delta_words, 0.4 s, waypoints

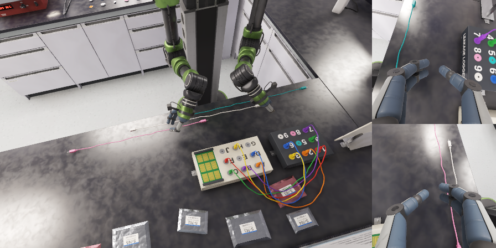R -116 811 480, -58 81 -9, -15 0 99, 20, tips 0 -19 145, 12 18 147, -12 18 146. L 349 811 572, 59 79 14, 30 -6 -95, 19, tips 0 19 145, 12 -18 146, -12 -18 147. Base. Camera 920, -5 86 51, 100 6 0

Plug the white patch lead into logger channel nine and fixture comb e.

R left 164 down 40 away 33 tipaway 8 ccw 12 tipleft 24 open 1t500500500i500499500m500500500 L left 20 down 40 away 58 tipaway 20 cw 15 tipright 17t500500500i500501500m500500500 B500500500
